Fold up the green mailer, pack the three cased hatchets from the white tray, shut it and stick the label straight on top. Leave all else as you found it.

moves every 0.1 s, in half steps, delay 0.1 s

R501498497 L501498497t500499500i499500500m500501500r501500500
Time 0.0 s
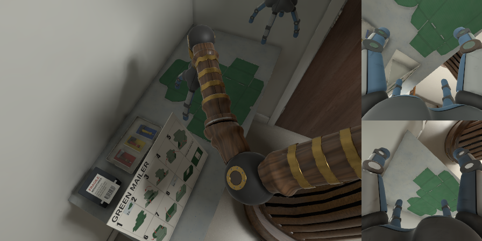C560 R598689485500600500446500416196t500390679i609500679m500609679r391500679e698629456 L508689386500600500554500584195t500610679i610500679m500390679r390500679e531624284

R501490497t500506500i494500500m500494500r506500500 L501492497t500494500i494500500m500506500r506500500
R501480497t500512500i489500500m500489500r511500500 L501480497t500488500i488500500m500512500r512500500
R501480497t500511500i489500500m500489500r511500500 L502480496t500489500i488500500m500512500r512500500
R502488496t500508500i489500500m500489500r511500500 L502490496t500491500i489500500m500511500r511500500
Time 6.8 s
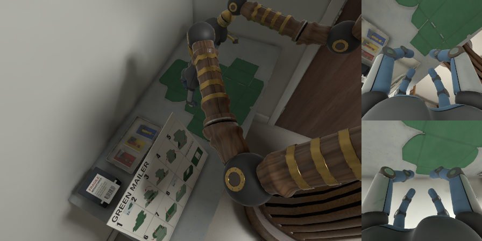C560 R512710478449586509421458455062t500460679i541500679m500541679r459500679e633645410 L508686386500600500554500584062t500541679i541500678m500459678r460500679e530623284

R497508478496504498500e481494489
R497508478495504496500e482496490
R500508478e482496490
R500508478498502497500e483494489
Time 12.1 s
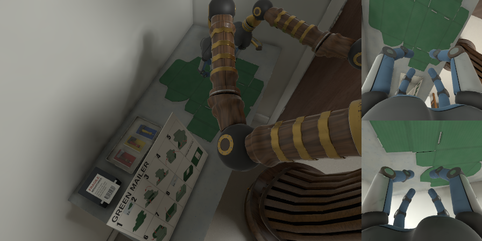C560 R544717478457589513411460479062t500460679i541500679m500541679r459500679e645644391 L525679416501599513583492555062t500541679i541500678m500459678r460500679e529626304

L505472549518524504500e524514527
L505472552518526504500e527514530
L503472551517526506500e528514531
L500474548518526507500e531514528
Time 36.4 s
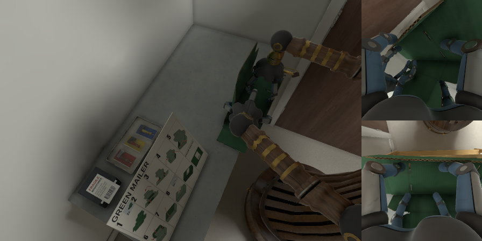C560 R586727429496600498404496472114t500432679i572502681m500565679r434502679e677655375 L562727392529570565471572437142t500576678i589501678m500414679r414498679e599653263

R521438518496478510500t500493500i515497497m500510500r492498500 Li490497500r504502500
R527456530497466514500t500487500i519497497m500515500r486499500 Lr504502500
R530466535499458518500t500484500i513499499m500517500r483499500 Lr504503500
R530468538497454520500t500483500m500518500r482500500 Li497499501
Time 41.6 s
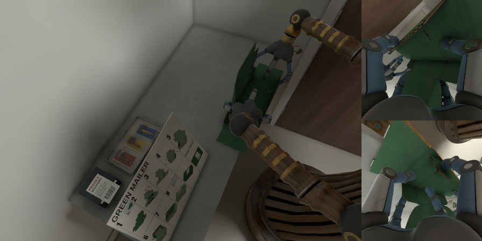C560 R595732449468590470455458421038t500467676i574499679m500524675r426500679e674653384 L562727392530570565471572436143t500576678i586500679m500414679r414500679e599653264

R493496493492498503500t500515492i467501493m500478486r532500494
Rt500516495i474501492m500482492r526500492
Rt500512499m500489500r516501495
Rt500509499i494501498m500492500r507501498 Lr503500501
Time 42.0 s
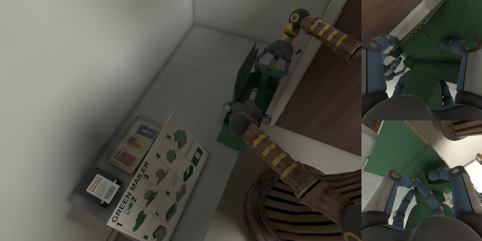C560 R594731448466588466457453423000t500485670i533499670m500499664r466499671e673653386 L562727392530570565471572436143t500576678i586500679m500414679r414500679e599653263

Rt500504499i508501504m500498501r493501503
Rt500498501i518501507m500506504r482500506
Rt500493504i525500508m500514509r475501507
Rt500490505i524500505m500518510r476501505
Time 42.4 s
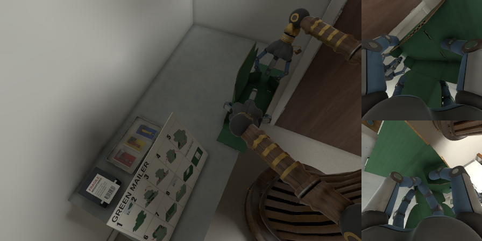C560 R594731448466588466457453423000t500483673i543499675m500500668r456499675e673653386 L562727392530570565471572437143t500576678i586500679m500414679r414500679e599653264

Rt500496502i508501501m500507504r492501501
Rt500510494i484501495m500487491r515500495
R496498496497500500500t500508496i488501498m500489494r512500498
R493494490494502503500t500507497i489500498m500490495r511500498 Lr504500500
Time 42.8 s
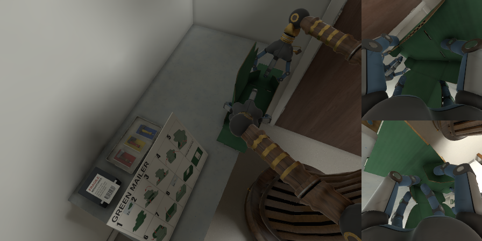C560 R594731448466588465457453423002t500483673i550500676m500505670r449500676e673653386 L562727392530570565471572437143t500576678i586500679m500414679r414500679e599653263

R484490476493500504500t500480507i501500505m500530511r499500505
R473488456489498503500i485501503m500530509r516501503
R463490441487498501500i483503503m500529508r519502503 Li499500500
R460498432492498503500i482504500r520503500 Li499500500
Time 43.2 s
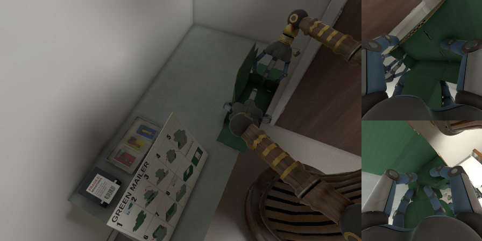C560 R590729442465584460458447426039t500467679i542498680m500526677r457497680e673653386 L562727392530570565471572436143t500576678i586500679m500414679r413500679e599653263

R459508434500504508500i488504499r514504499 Lr504500500
R454516444507512516500i495504499r507504499 Li499500500
R463516461509512517500i500502500m500501500r501503500
R482508482i504501501r497502500
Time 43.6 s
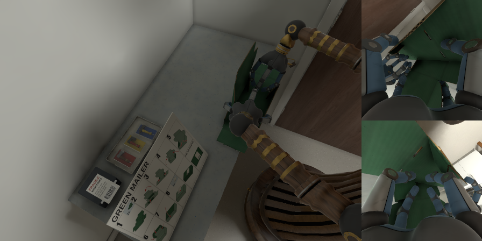C560 R581731429457582462458445428051t500465679i526502679m500535679r476501679e677654379 L562727392530570565471571436143t500576678i588500679m500414679r413500679e599653264

R511498517503500500500i505500501r494501500
R541486561506496491500i506499500r492500500 Li497500500r505500500
R564480583508498489500t500498500i508499500m500502500r490499501
R575478580514504491500t500492500i514499500m500508500r485499501
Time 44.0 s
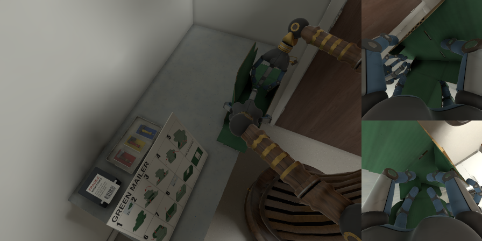C560 R588728439459585466457449425052t500464679i532501679m500536679r468502679e678654380 L562727392530570565471571436143t500576678i587500679m500414679r413500679e599653264

R577478562518514496500t500487500i517499500m500513500r483499500 Li497500501
R572478543517530497500t500489500i514499500m500512500r486499500 Li497500501
R568476531514540500500i508499500r492499500 Lr505500501
R568474525513546504500
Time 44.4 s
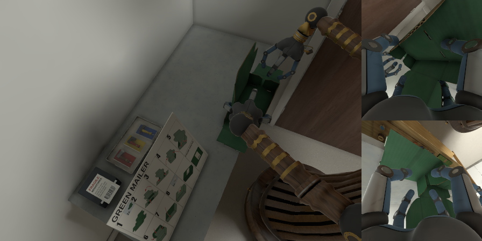C560 R602724450456588482445458428076t500452679i547500679m500547679r452501679e683655374 L562727392530570565471571436143t500576678i587500679m500414679r414500678e599653264

R567476524513550504500 Li497500500
R564476524513550504500
R550482518510538504500
R521492507504518501500
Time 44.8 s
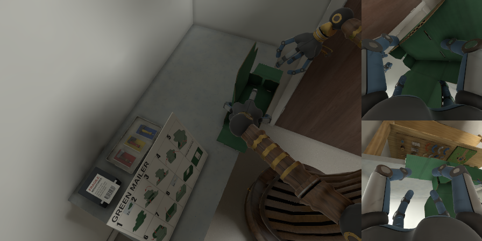C560 R617718456451587509422462450079t500451679i549500679m500549679r451500679e697654357 L563727392530570565471572437143t500576678i586500679m500414679r413500679e599653264

hold
R496502501
hold
hold
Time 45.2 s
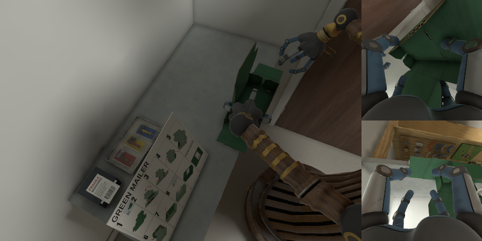C560 R618718457452587510421462451079t500451679i549500679m500549679r451500679e698654357 L562727392530570565471572437143t500576678i586500679m500414679r414500679e599653264

R520540511509512511500
R541582521516524521500
R551596522519528527500
R544588527519528527500
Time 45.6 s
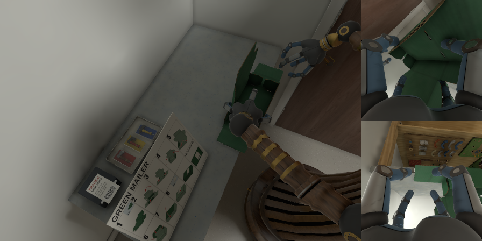C560 R623729460445581521421457457079t500451679i549500679m500549679r451500679e700653352 L562727392530570565471572437143t500576678i586500679m500414679r414500679e599653264

R507564532514520520500
R468532541510512513500
R452498540507506507500
R458472529503502506500
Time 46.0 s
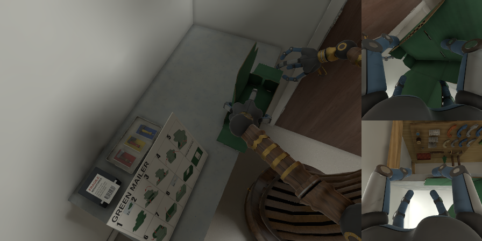C560 R622740469437570535422449463079t500451679i549500679m500549679r451500679e700653352 L562727392530570565471572437143t500576678i586500679m500414679r414500679e599653264

R473442513496502504500 Li499500500
R490424499487506507500
R494426489475510511500
R491440483460512514500
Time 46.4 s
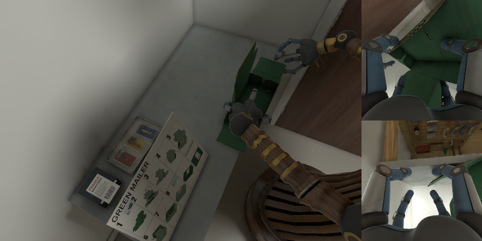C560 R618727471435569533424443469079t500451679i550499679m500549679r451500679e699653353 L562727392530570565471572437143t500576678i586500679m500414679r414500679e599653264

R487452482452510512500 Lr505499500
R481464479448506507500i499502500 L500534492r506499500
R476476476446500500500
R472484475446494492500i499503500 Lr507499500
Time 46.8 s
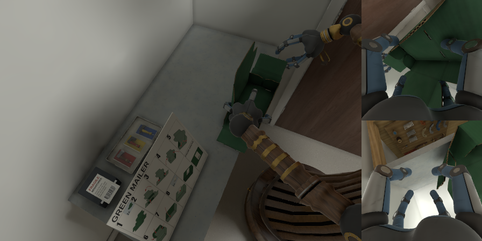C560 R615717465432572513427432497079t500451679i550498679m500549679r451500679e696654357 L562727392530570566471572437143t500576678i586500679m500414679r413500679e599653263

R466498469448486485500i499503499
R460510463452480480500i499503499
R456516459459474479500
R453518459467470479500i500503500
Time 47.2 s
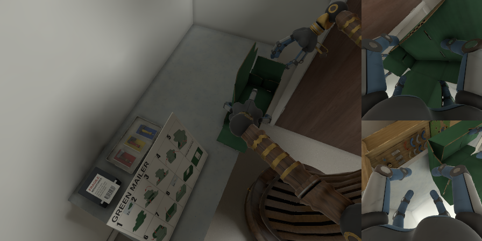C560 R609718457442578478419443511079t500451679i549500678m500549679r451500679e687655372 L562727392530570565471571436143t500576678i586500679m500414679r414500678e599653264

R450516456482464485500 Lr506499501
R446512455491460492500
R450512456491464494500
R456514456490474496500
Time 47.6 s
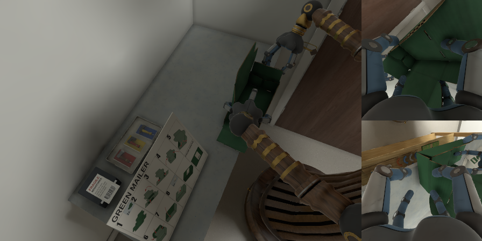C560 R599721447458579455413451495079t500451679i548502678m500549679r451500679e676653386 L562727393529570565471571436143t500576678i586500679m500414679r414500679e599653263

R463520455499486493500i501500501
R469528452513496490500i503501502
R476530459528500483500
R481532468541502476500t500504500i501500502m500497500r503500500 Li498500500
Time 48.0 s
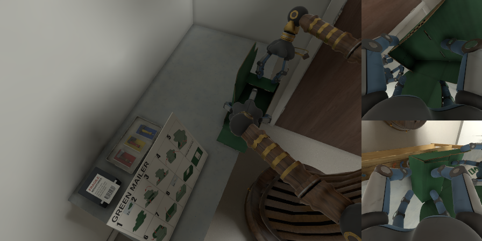C560 R592726438469583453411458485079t500451679i547501678m500549679r451500679e672652387 L562727393529570565471571436143t500576678i586500679m500414679r414500679e599653263

R487532485547502473500t500509500i493498501m500491500r509500500
R494534497547500470500t500513500m500488500r513500500
R499536504546500467500t500513500i500498500m500500499r513500500
R499534507542498469500t500506499i503499499m499503499r506500499
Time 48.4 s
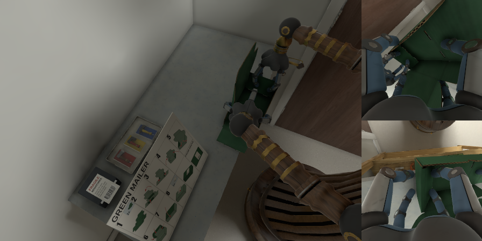C560 R591734437492599488404489474059t500464679i544501680m501542679r462500679e675654378 L562727392530570565471572436143t500576678i586500679m500414679r414500679e599653264

R497522506527498481500t500506499r506500499
R497508503511500494500t500506500r506500500 Lr505500500
R501502501t500504500r505500500
Rt500504500r505500500
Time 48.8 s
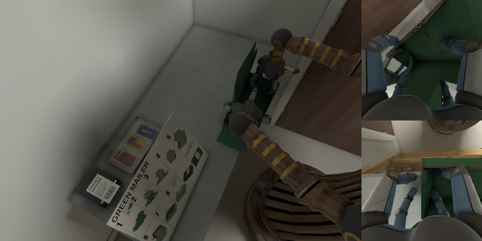C560 R591737438500600500404500473057t500471679i548501679m501547678r468500679e674654377 L562727392530570565471572436143t500576678i586500679m500414679r414500679e599653264

Rt500505500m499501500r505500500
Rr505500500
Rt500505500r505500500 Lr505500501
Rt500505500r505500500
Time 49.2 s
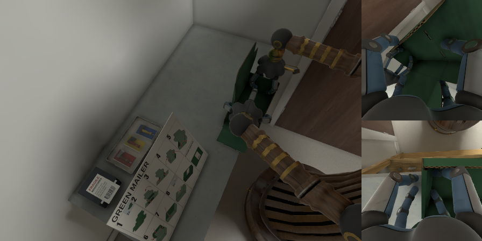C560 R591737438500600500404500473052t500476679i548501679m502548678r474500679e674654377 L562727392530570565471572436143t500576678i586500679m500414679r414500679e599653264

Rt500505500r505500500
Rt500505500r505500500 Li497500501
Rt500505500r506500500
Rt500505500r506500500
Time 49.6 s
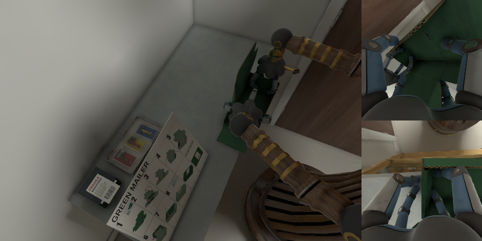C560 R591737438500600500404500474046t500482679i548502679m502548678r479500679e674654377 L562727392530570565471572436143t500576678i586500679m500414679r414500679e599653264

Rt500505500r506500500
Rt500505500r506500499 Li497500500r504500500
Rr506500499
Rt500500499r506500499
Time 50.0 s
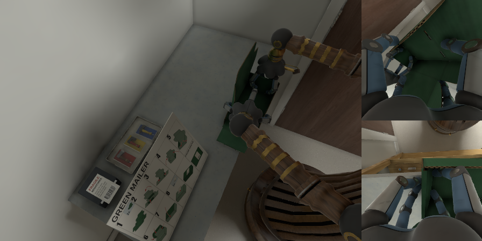C560 R591737438500600500404500474041t500487680i548502679m501548678r486500679e674654377 L562727392530570565471572437143t500576678i586500679m500414679r414500679e599653264

Rt500506497i493498499m499494499r507500497
Rt500516491i478498493m499479493r520500487
Rt500525484i465498484m499466485r532500475 Li497500500
R499504499t500526481i461498481m498463482r536500471
R497514497t500525482i469495485m495471487
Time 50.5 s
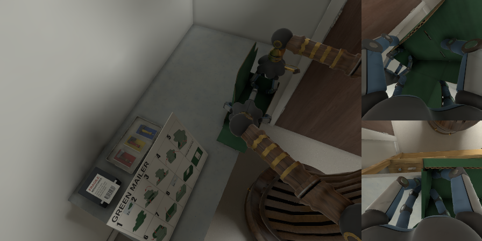C560 R591737438500600500404500474026t500491678i536504675m504536675r490501678e675654377 L562727392530570565471572437143t500576678i586500679m500414679r414500679e599653264

R494524494i484494493m494485494r535497471
R494528492t500522485i488495495m495489496r534497474
R494534492i486497493m496487494
Li499500499
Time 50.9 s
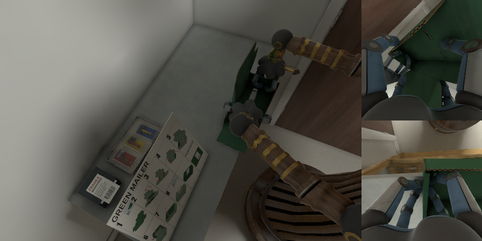C560 R592738439500600501403500474010t500494676i524504670m504523669r491503676e674654378 L563727392529570565470572437143t500577678i585500679m500414679r414500679e599653264

Ri487496494
Rm495489495 Li499500500
hold
L500532492
L500520492
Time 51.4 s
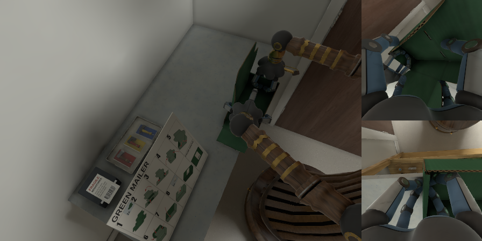C560 R591739439500600501403500474009t500494676i523505669m505522669r491503676e674654378 L563727392529570565470572437143t500577678i586500679m500414679r414500679e599653264

L500510492i499500500
R496524490499494499500 L504510484506498497500r505498500
R496524490499492499500 L508518477503494500500i500500501e500492466
R499522490499490499500 L514522477501492499500
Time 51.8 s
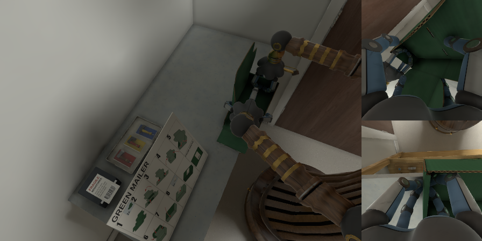C560 R591740438500600500404500472008t500495675i522506669m506522669r491504676e674654377 L563725392529568567472573438152t500585678i586500679m500414679r414501679e599653262

R499520490499490499500 L515524479501492499500
L513536482t500539490
Rt500516489i491496496m496492496r526497482 L510548484r504497501
R501514493t500506497i497498499m498497499r510499495 L508548486i500500499
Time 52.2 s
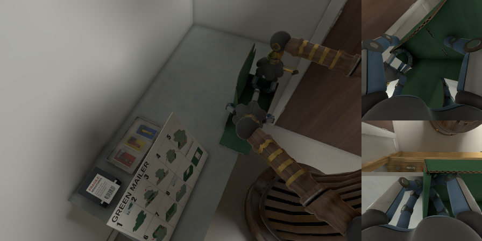C560 R590740438500600500405500468007t500495675i522506669m506522669r491504676e674654378 L564726391525569568473572436150t500584678i586500679m500414679r414499679e599652257

R501500493t500499500i501500500m500501500r499500500 L508544489t500542491
R496464493t500499500m500501500 Lt500543491r505502501
R493422493t500499499i502499500m500501500r499500499 Li501500500r505503500
R491400494t500500498i503499500m500502500r500501498
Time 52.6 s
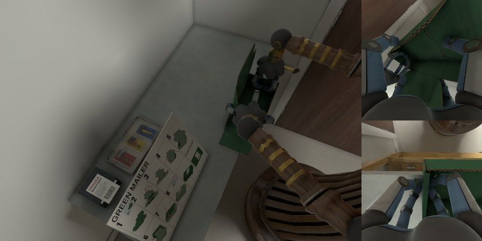C560 R590734437500600500405500467013t500491677i523507669m506523669r487503678e674654377 L564727390524570567473571435146t500580678i586500679m500414679r414497679e599652257

R494406492t500494499i508499503m499508503r495500499 Lr504503500
R489436475t500479501i520497506m497520506r480499499 Lr504504500
R483472460t500477500i526496507m496527507r472498500
R487502468t500478502i521496506m496522506r479497502
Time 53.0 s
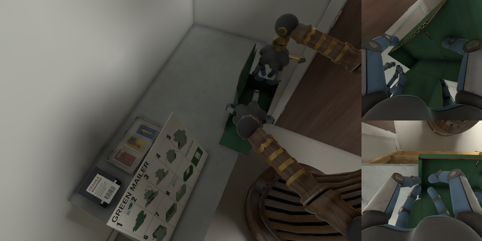C560 R588718432500600500406500467048t500473677i541504675m504541675r471502677e675654376 L564727390524571567473571435146t500580678i586500679m500414679r414499679e599652257

R493518484i512497503r490498502 Lr504503500
R497524494500500500500i504498502m498503502
R499526499i499499501 Lt500545490
R500522500i497499501m499497501 Lr504503501
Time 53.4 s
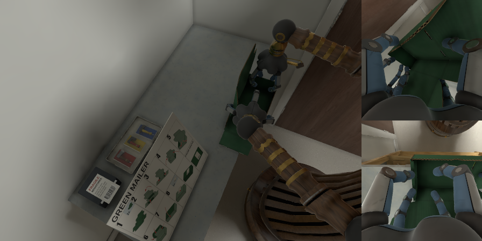C560 R587721431500600501405500467071t500461678i552501678m501552678r462501678e675654376 L564727390524571567473571435146t500580678i586500679m500414679r414500679e599652257

R501522499m499497500
R501504499i492499500m499492500
R503484503i491500500m500491500
R506480528t500510496i483500494m500484495r515499494
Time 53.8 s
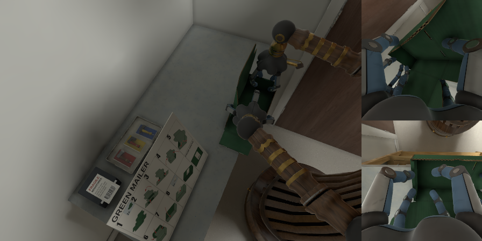C560 R587720431501600501406501467065t500461679i545500679m500545679r461501678e675654376 L564727390524571567473571435146t500579678i586500679m500414679r414501679e599652257

R509494548500500500500t500517493i479500491m500479491r524499490 Lt500551488i504500500m500495500r499502500
R507534535506500497500t500522490i473500487m500473487r531500485 Lt500554487i510500500m500489500r492501501
R501572513511500494500t500495504i505500505m500504504r492500505 Li511500500m500489500r489501500
R500590500510500496500t500494507i507500508m500507508r489500509 Lt500554486r489500500
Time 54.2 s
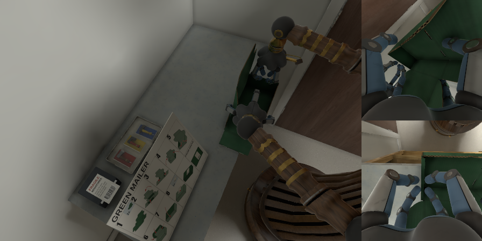C560 R588724438502600503406503467022t500480671i521500668m500522669r487500667e673654378 L564727390524571567473571435154t500580678i593500679m500407679r409502680e599652257

R503600500t500492507i520501513m500517509r479501513 Lt500554486i503500500r492499500
R497504506500500500500t500498502i517504514m500505503r477503514 L497504506500500500500t500554485r495499500
R499502507t500494500i515504517r471504518 Lt500554484r498498499
Rt500494500i508503507m500499500r471504514
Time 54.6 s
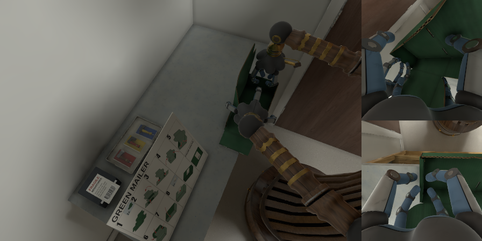C560 R587724437503600506405505468047t500470679i534499677m500537679r475499674e672653378 L565724391523571567471570435173t500595679i598500679m500402679r399502679e599652258

Ri500501501r493501503 Lr501499499
Ri498501499r503500499 Lr502499500
Rt500501500i497500499r507499497 Lt500534488r500499500
R501512493t500506500i492500499m500494500r511500498 Lt500510499i497500500m500502500r504500501
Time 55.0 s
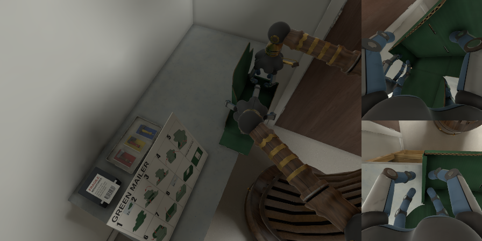C560 R587726439503600506405505468052t500465679i537500679m500536679r462500680e672654378 L564723393523571566473570434177t500599678i598500679m500402679r400500678e599652258

R501534490503502500500t500512500i487500500m500488500r514500499 Lt500500502i491500501m500508501r510500502
R503550489t500512500i488500500m500488500r512500500 L499524490t500499501m500508501
R503556494t500504499i494500498m500494498r506500498 Lt500502500i492500501m500508501r509500501
R501542499t500511495i484500492m500484492r516500492 Lt500504499i494500500m500506500r507500500
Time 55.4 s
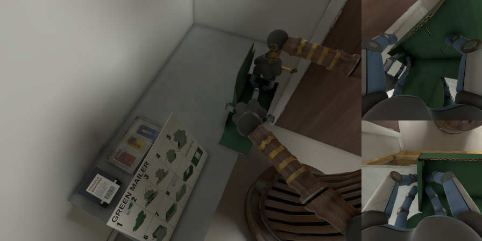C560 R587734437503600507405505469029t500477679i525500679m500525679r475500679e673654377 L563725390523572565473569433159t500588680i590500680m500409680r408500680e599652257

Rt500505500i495500500m500495500r505500500 Lt500504499i494500500m500506500r506500500
Rt500497501i499500502m500500502r496500502 Lt500502500i494500500m500506500r507500500
R503500497t500501499i500499500m500501500r502501499 Lt500499500i491500500m500508500r509500500
Rt500512493i484499489m500485490r518501489 Lt500501500i495500500m500503500r506500500
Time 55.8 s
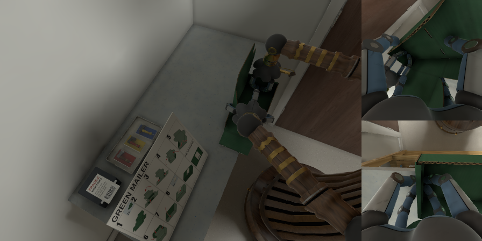C560 R587738437503600507405505469023t500478678i519500678m500520678r478499678e673654377 L563725390523572566472570434147t500585680i584500680m500418680r414500680e599652257

Rt500517490i478500485m500478485r524501485 Lt500504500i498500500m500499500r503500500
R501510499t500512493i486500491m500487492r518501490 Li501500500m500496500r501500500
R499524499t500513492i485498491m498487492r517503489 Lt500506499m500496499r499500500
R500528497t500515491i482497489m497484490r519504488 L504494482501504499500t500507499i502500500m500496499
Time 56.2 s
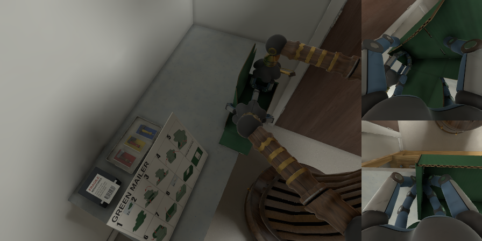C560 R587739437503600507405505469011t500482676i513502673m502513672r485497674e673654377 L563725391523571566472570435147t500584680i584500679m500417680r414500679e599652257

Rt500517490i478498485m497480487r522504485 L503474449499510499500r499500500
Rt500518488i475498482m497477484r524504483 L498456428497514497500m500498500
L498450422497514497500t500502500i507500500m500494500r497500500
Rr523504484 L512448433496514496500t500507500i512500500m500489500r491500500
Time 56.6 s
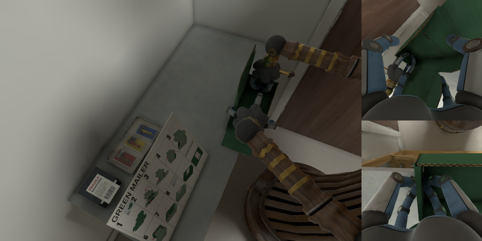C560 R587740437503600507405505468010t500483675i513502673m504513672r487496672e672653378 L564719379529572563468569436157t500591679i586500679m500414679r410500679e600650250

L532444450493514493500i511500499m500490499r490500499
L548454488491510494500r493499499
L558472535490504501500
L551484570489500506500m500499500r501497501
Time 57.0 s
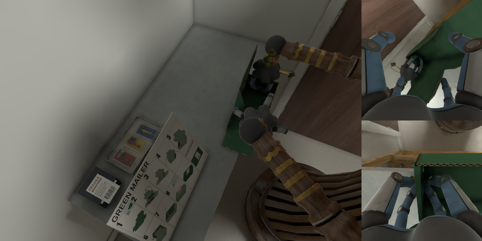C560 R587740437503600507405505468010t500483675i513502673m504513672r487496672e672654378 L571708371535575557465567434174t500597679i597500679m500403679r397502678e600648243

L532490587490498507500t500499500i499500500m500501500r505496501
L497500545490498510500t500505500i504500500m500495500r500495501
L466512469487500513500i505500500r499494501e493494493
R503520494 L444520420486500514500m500495500r496495501e494484463
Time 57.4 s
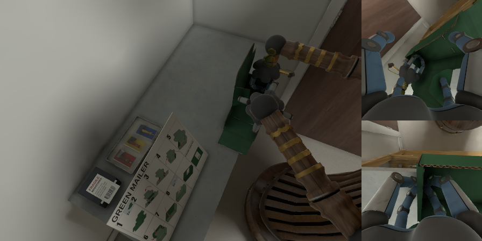C560 R587740437503600507405505468009t500484674i513503673m503513672r488495672e672654378 L574708382528581551463558428180t500600679i600500679m500400679r399500679e599651252

L434526413486498514500r498499500e498486462
L423538435489496511500r501502500e497496489
L411554468490496510500
L431546491494498509500r501502500
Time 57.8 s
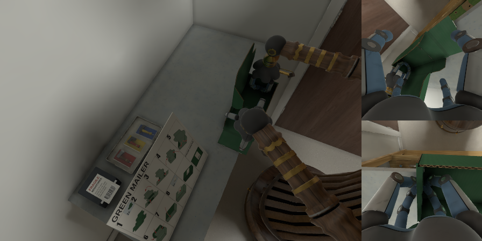C560 R587740437503600507405505468009t500484674i513503673m503513672r488495672e672653378 L555717365519588543459546422186t500603679i603500679m500397679r397499679e598649248

L470520499
hold
hold
L504502504499498501500
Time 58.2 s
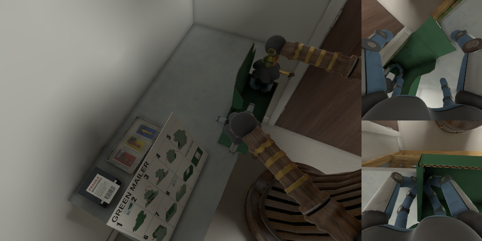C560 R587740437503600507405505468009t500484674i513503673m503513672r488495672e672653378 L551720364517589542458545421186t500603679i603500679m500397679r397500679e597649250

L507516521497498503500
L513530538494500506500
L517536548494500506500
L517534545496498507500t500497500i496500500m500504500r503500500
